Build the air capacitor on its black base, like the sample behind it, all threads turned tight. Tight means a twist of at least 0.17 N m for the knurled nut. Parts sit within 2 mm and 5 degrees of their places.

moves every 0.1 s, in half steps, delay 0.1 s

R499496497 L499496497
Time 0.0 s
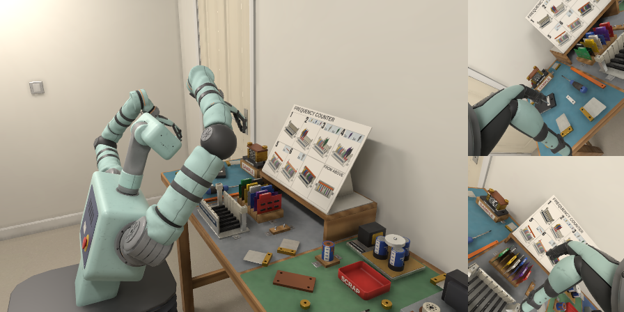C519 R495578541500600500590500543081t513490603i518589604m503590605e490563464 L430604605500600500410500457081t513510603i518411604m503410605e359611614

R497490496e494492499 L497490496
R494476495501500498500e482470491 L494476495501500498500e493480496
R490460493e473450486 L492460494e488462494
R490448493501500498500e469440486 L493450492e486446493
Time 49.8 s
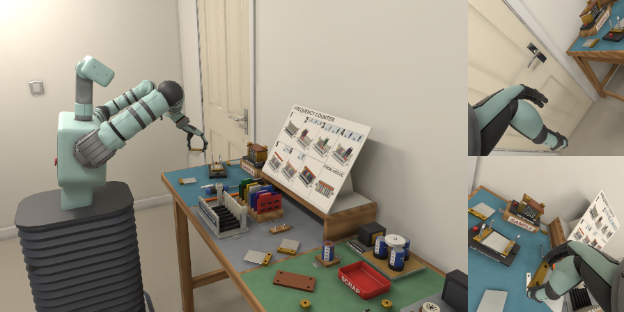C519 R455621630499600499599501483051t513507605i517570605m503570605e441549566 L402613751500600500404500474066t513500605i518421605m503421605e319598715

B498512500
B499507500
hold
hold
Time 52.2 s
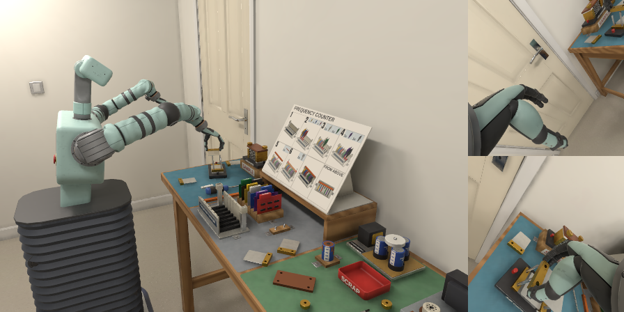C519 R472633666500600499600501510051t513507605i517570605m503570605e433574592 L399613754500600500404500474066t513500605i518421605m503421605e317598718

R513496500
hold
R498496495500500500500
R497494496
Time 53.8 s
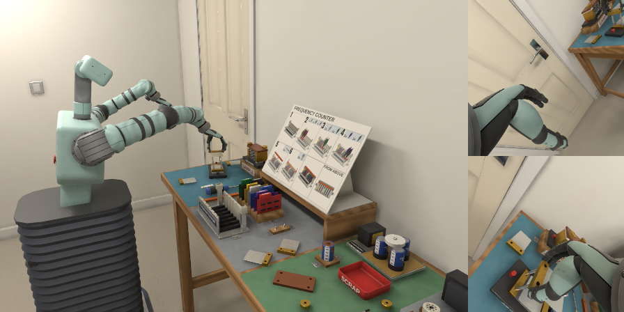C519 R475636666500600495599501511051t511507604i519570605m503571605e432577594 L399613754500600500404500474066t513500605i518421605m503421605e317598718

hold
R497502496
R497508496t503520497
R498512495
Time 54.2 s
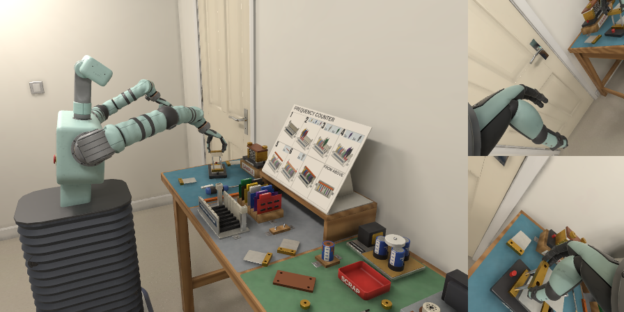C519 R474637667500600495599501511051t512507604i519570606m503571605e432578594 L399613754500600500404500474066t513500605i518421605m503421605e317598718

R498510495
R498504495500502500500
hold
R497496496500500500500
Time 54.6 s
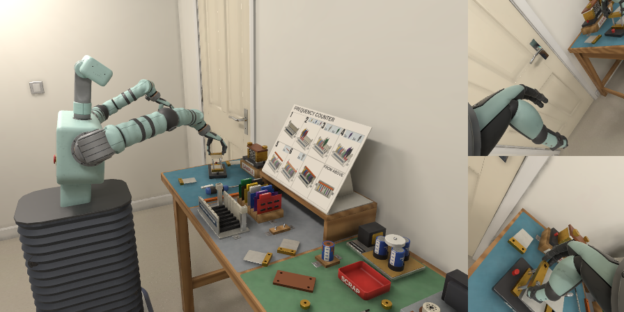C519 R475639666500600495599501511051t513507604i519570606m503571605e432579594 L399613754500600500404500474066t513500605i518421605m503421605e317598718

hold
R498498495
R498512495
R497528496
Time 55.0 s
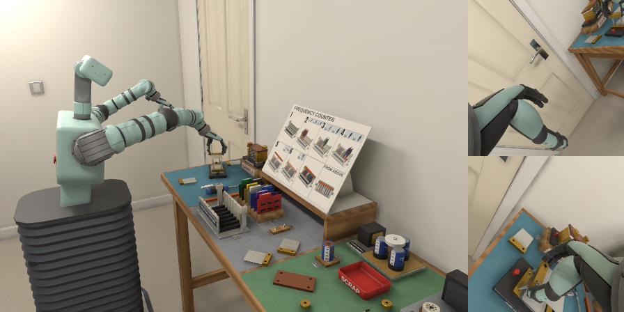C519 R475640666500600495599501511051t513507604i519570606m503571605e432580594 L399613754500600500404500474066t513500605i518421605m503421605e317598718

R497538496
R497540496
R498530495
R498516495
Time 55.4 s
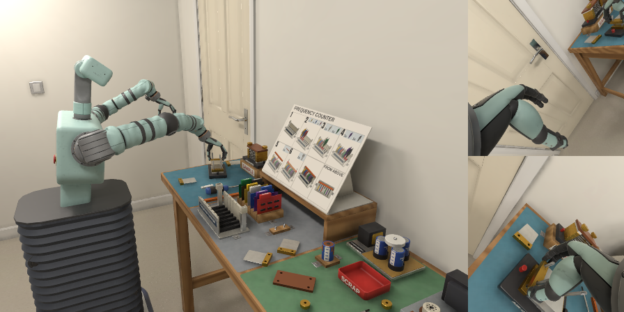C519 R474649666499600495599501511051t513507604i519570606m503571605e431585595 L399613754500600500404500474066t513500605i518421605m503421605e317598718

R497506496
hold
hold
hold
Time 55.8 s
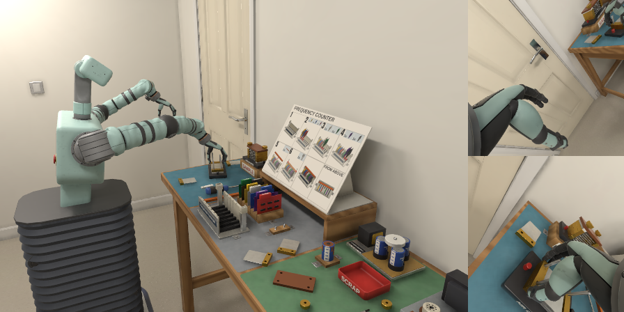C519 R474650666500600495599501511051t513507604i519570606m503571605e431586595 L399613754500600500404500474066t513500605i518421605m503421605e317598718

Rt501515499i499489499m500495500
Rt500505500i499496500m500498500
Rt500499500i500501500m500501500
Rt500499500
Rt500499500i501502500m500502500
Rt500498500i500502500m500503500
